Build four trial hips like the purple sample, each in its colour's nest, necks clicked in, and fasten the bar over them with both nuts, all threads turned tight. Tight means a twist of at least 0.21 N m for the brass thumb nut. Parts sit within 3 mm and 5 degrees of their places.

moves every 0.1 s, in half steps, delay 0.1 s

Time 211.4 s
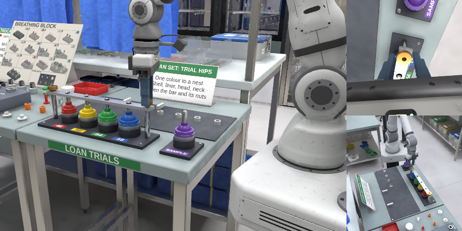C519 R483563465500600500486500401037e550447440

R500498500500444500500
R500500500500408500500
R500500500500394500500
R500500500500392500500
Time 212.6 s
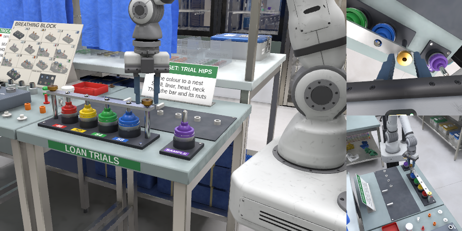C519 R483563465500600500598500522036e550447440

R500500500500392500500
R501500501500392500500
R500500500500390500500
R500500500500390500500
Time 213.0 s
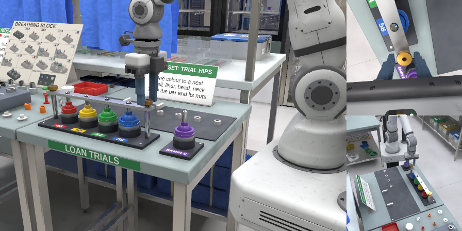C519 R483563465500600500554500584036e551447440

R500500500501392499500
R500500500501392499500
R500500500500390500500
R500500500500390500500
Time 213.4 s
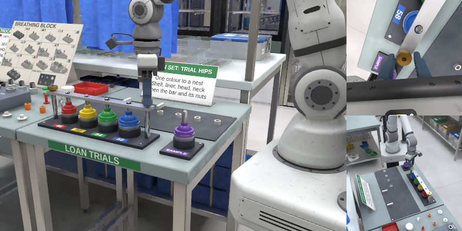C519 R483563465500600500479500598036e550447440

R500500500500392500500
R501498499500392500500
R500498500500392500500
R500500500500390500500
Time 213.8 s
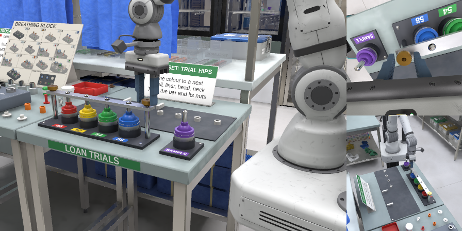C519 R483563465500600500416500554036e550447440

R500500500501390499500
R500500500501392501500
R500500500501392501500
R500500500500408500500
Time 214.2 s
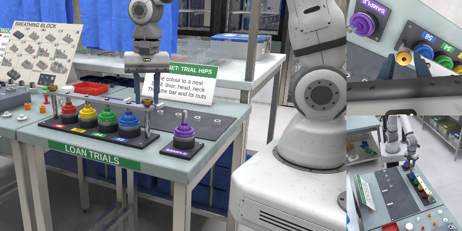C519 R483563465500600500402500478036e550447440

R500500500500448500500
R500500500500482500500
hold
R500498500500500500487
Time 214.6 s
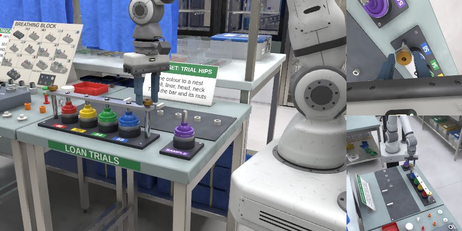C519 R483563465500600500420500440036e551447440

hold
hold
hold
hold
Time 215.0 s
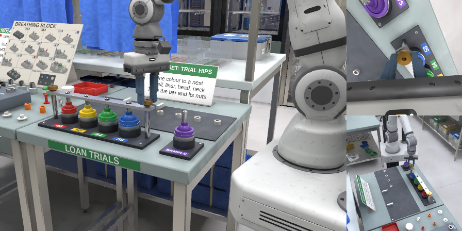C519 R483563465500600500420500439028e551446439

hold
R500500500500518500494
R500500500500558500500
R500500500500592500500
R500500500500606500500
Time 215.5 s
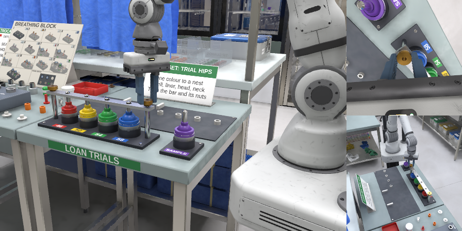C519 R483563465500600500411500455027e551446439

R500500500500608500500
R500500500499608501500
R500500500499610501500
R500500500500610500500
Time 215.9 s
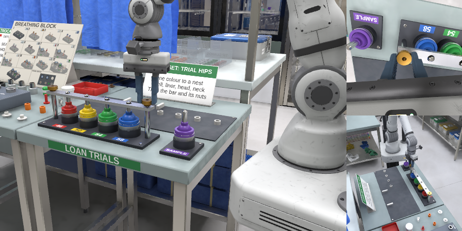C519 R483563465500600500404500529027e551446439

R500500500500608500500
R500500500499608501500
R500500500499610501500
R500500500500610500500
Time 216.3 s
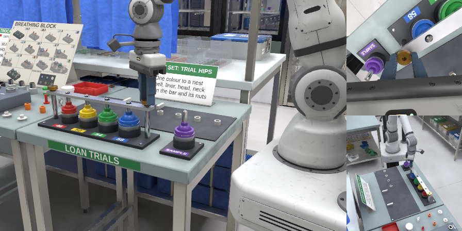C519 R483563465500600500453500588027e551447440

R500502500500610500500
R500502500499608501500
R500502500500608500500
R500502500500610500500
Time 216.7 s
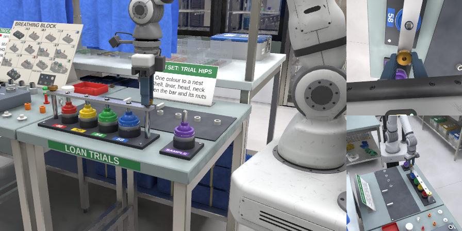C519 R483563465500600500530500596027e550447440

R500502500499610501500
R500502500500610500500
R500502500500608500500
R500502500500608503500
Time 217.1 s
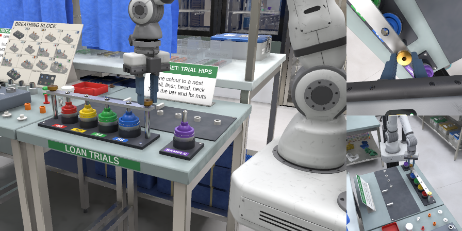C519 R483563465500600500589500546027e550447440

R500502500501610501500
R500502500500610500500
R500502500499610501500
R500502500499608501500
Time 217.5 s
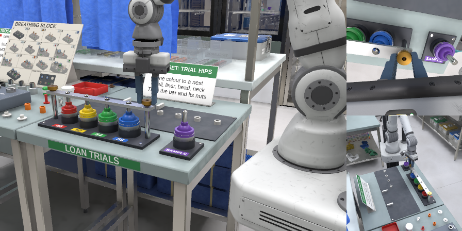C519 R483563465500600500595500470027e550447440

R500502500499608501500
R500502500500610500500
R500502500500610500500
R500502500500610500500
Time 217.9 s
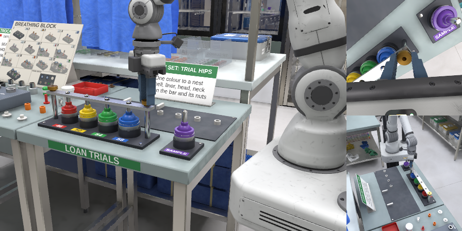C519 R483563465500600500546500411027e550447440

R500502500500592500500
R500502500500552500500
R500502500500518500500
hold
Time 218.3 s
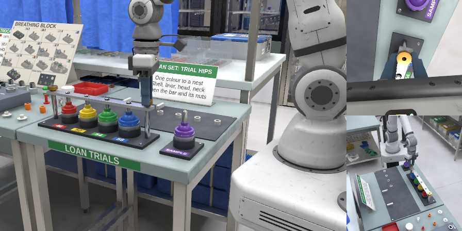C519 R483563465500600500487500401027e550447440

hold
R500502500500498500510
R500502500500498500509
hold
hold
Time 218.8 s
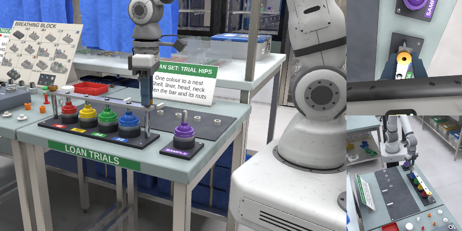C519 R483563465500600500485500401029e550447440

hold
hold
R500498500500484500500
R500498500500444500500
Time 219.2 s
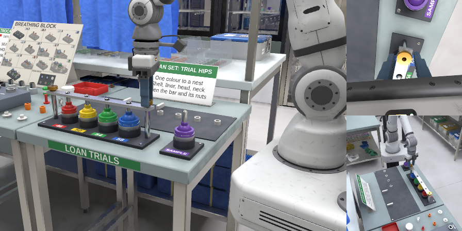C519 R483563465500600500487500401036e550447440

R500498500500408500500
R500500500500394500500
R500500500500392500500
R500500500500392500500
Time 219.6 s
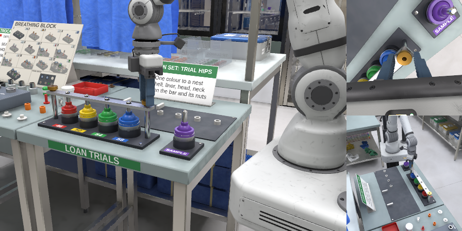C519 R483563465500600500548500412036e550447440

R500500500500390500500
R500500500500390500500
R501500499500392500500
R501500499500392500500
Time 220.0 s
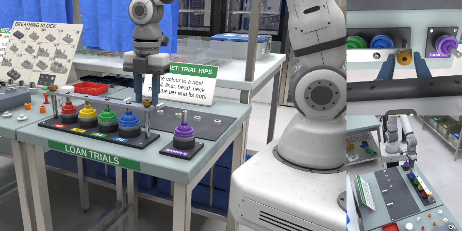C519 R483563465500600500596500472036e550447440

R500500500500390500500
R500500500501390499500
R500500500501392499500
R500500500500392500500
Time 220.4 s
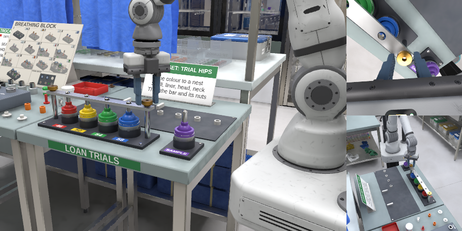C519 R483563465500600500587500549036e550447440

R501500501500392500500
R501500501500390500500
R500498500501390499500
R500500500501392499500
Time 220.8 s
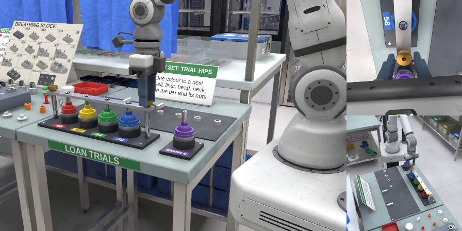C519 R483563465500600500527500596036e550447440

R500500500500392500500
R500500500500392500500
R500498500500390500500
R500500500501390499500
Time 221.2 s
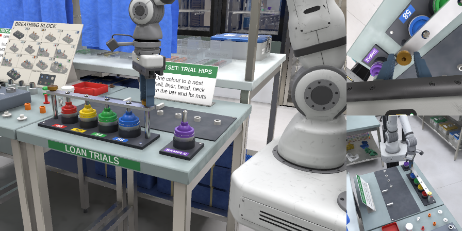C519 R483563465500600500452500588036e550447440

R500500500501392499500
R500500500500392500500
R500500500500392500500
R500500500500390500500
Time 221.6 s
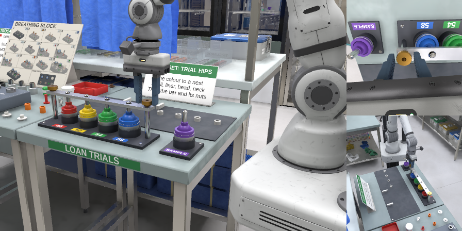C519 R483563465500600500404500528036e550447440

R500500500500390500500
R500498500500392500500
R500498500500408500500
R500500500500448500500
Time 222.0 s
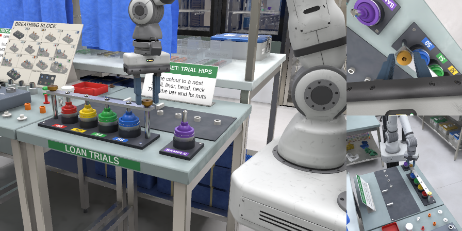C519 R483563465500600500412500453036e550447440

R500500500500482500500
hold
R501500499500500500487
hold
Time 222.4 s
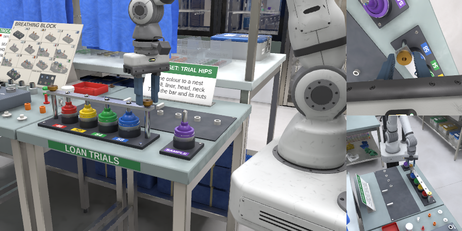C519 R483563465500600500420500440036e550447440

R500500500
hold
R500498500500518500500
R500500500500558500494
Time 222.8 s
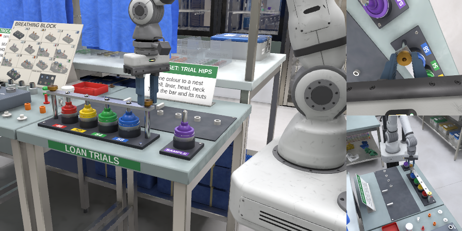C519 R483563465500600500419500441028e550447440

R500500500500592500500
R500500500500606500500
R500500500500608500500
R500500500500608500500
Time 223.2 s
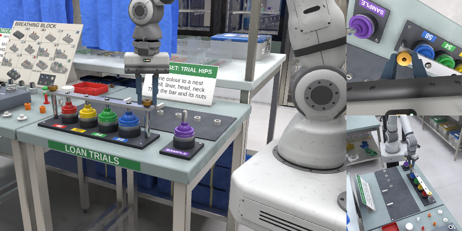C519 R483563465500600500400500501027e550447440

R500500500500608500500
R500500500500610500500
R500500500500610500500
R500500500501608501500
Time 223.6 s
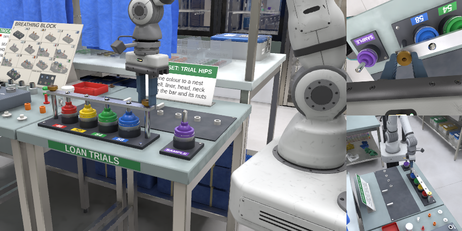C519 R483563465500600500430500572027e550447440

R500500500501608501500
R500500500500608500500
R500500500499610501500
R500500500500610503500
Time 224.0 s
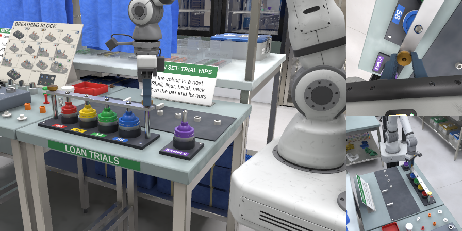C519 R483563465500600500501500600027e550447440

R500500500500610500500
R500500500500608500500
R500500500500608500500
R500500500499608501500
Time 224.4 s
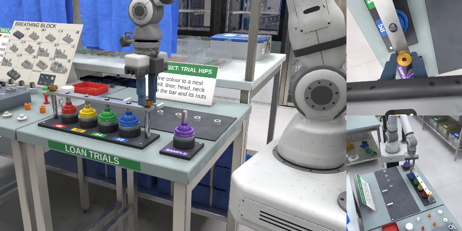C519 R483563465500600500571500570027e550447440

R500500500499610501500
R500500500499610501500
R500500500499608501500
R500500500501608501500
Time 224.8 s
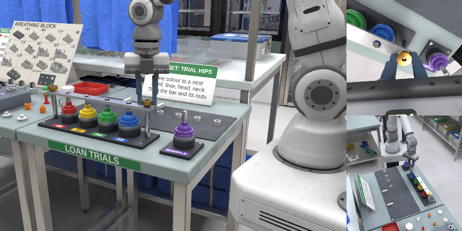C519 R483563465500600500600500499027e550447440

R500500500501610501500
R500500500500610503500
R500500500499608501500
R500500500499608501500
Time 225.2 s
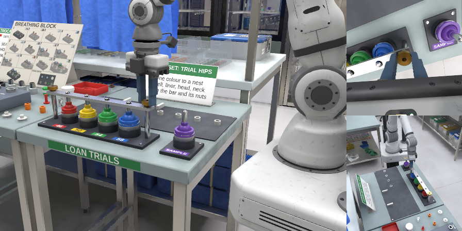C519 R483563465500600500570500429027e550447440

R500500500500610500500
R500500500500610500500
R500500500500592500500
R500500500500552500500
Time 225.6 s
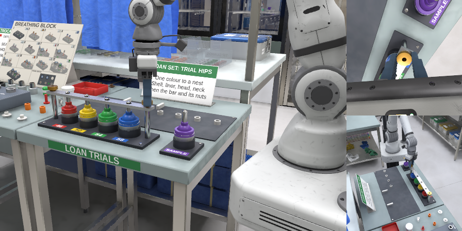C519 R483564465500600500500500400027e550447440

hold
hold
R500500500500500500510
R500500500500500500509
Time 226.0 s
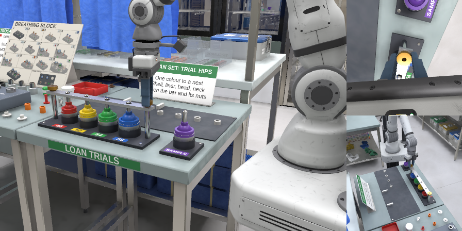C519 R483564465500600500486500401027e550447440

hold
hold
R500500500500496500500
R500500500500464500500
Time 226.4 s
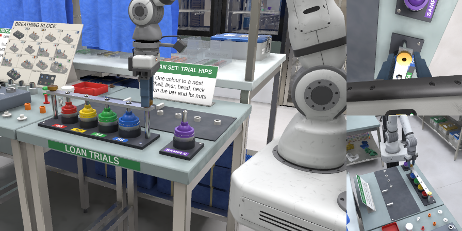C519 R483564465500600500486500401036e550447440

R500498500500424500500
R500498500500398500500
R500500500500392500500
R500500500500392500500
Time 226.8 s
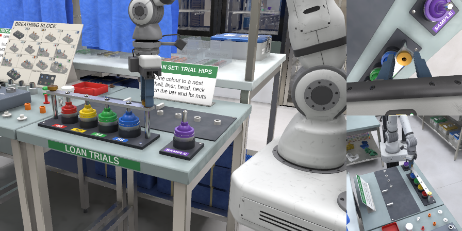C519 R483563465500600500540500408036e550447440

R500500500500392500500
R500500500500390500500
R500500500500390500500
R500500500500392500500
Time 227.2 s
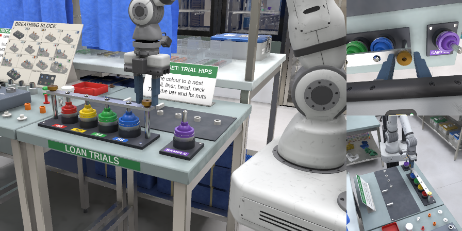C519 R483564465500600500593500464036e550447440

R500498500500392500500
R500500500501392499500
R500500500501390499500
R500500500500390500500
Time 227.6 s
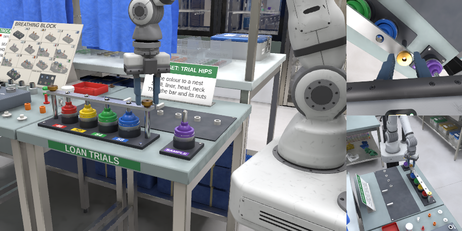C519 R483564465500600500592500540036e550447440

R500498500500392500500
R500500500500392500500
R501500499500390500500
R500500500500390500500
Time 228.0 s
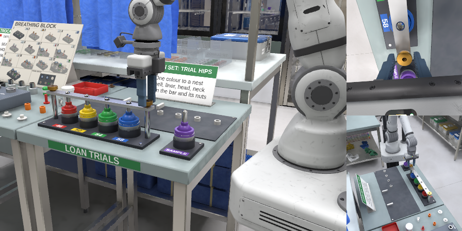C519 R483564465500600500537500593036e550447440

R500500500501392499500
R500500500501392499500
R500500500500392500500
R501498501500392500500
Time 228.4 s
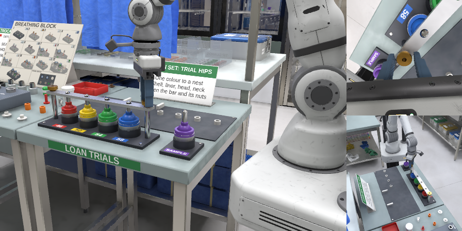C519 R483564465500600500460500592036e550447440

R500500500500390500500
R500500500500390500500
R500500500500392500500
R500498500500392500500
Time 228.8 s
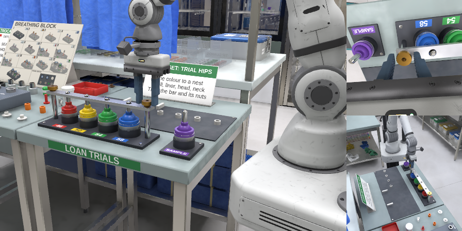C519 R483564465500600500407500536036e550447440

R500500500500390500500
R500500500501390501500
R500500500501394501500
R501498499501428499500
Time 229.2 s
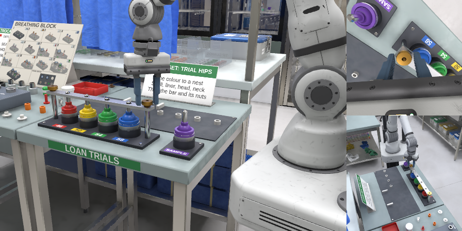C519 R483564465500600500408500460036e550447440

R501500499501468499500
R500500500
R500500500499500501485
hold
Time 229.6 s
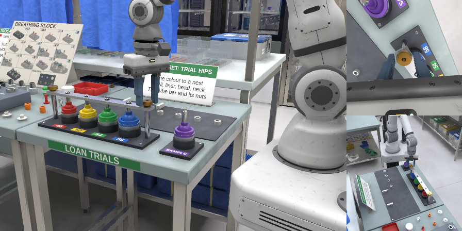C519 R483563465500600500420500440036e550447440

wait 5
R500500500500500500490
hold
hold
hold
hold
R500500500500542500500
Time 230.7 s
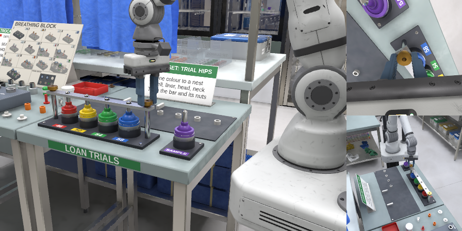C519 R483564465500600500420500440027e550447440

R500498500500584500500
R500498500500604500500
R500498500500604500500
R500498500500604500500
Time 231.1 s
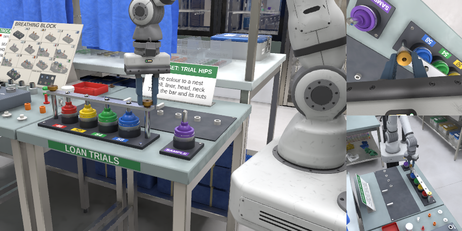C519 R483564465500600500401500483027e550447440

R500498500500604500500
R500498500499604501500
R500498500499606501500
R500500500499606501500
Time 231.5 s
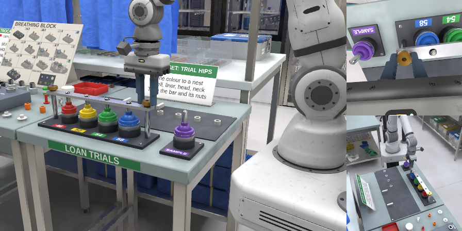C519 R483564465500600500416500555027e550447440

R500500500500604500500
R500500500500604500500
R500500500499606501500
R500500500499606501500
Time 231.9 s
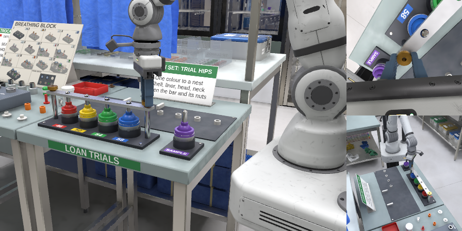C519 R483564465500600500477500597027e550447440

R500500500500604500500
R500500500500604500500
R500500500500604500500
R500500500500604500500
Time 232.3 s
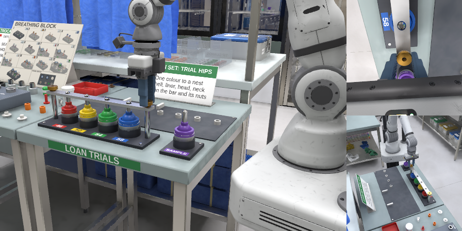C519 R483564465500600500550500587027e550447440

R500500500500600500500
R500500500501576501500
R500500500501548501500
R500500500500532500500
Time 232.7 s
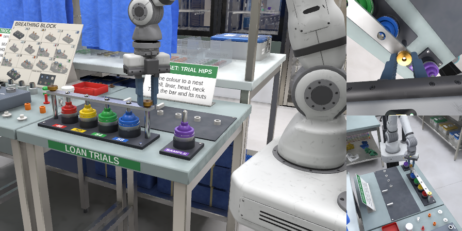C519 R483564465500600500593500536027e550447440

R500500500499528501500
R500500500499528501500
R500498500500528500500
R500498500500530500500
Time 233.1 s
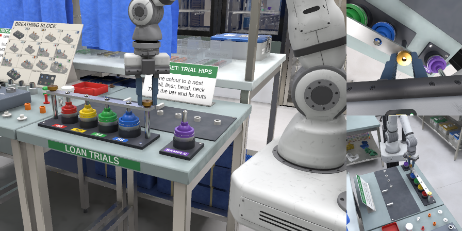C519 R483564465500600500599500515027e550447440

R500498500500528500500
R500498500500522500500
R500500500500492500500
hold
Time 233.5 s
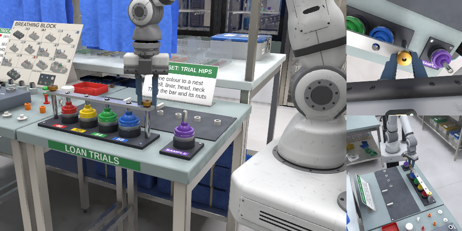C519 R483564465500600500600500497027e550447440

hold
hold
hold
R500500500500510500500
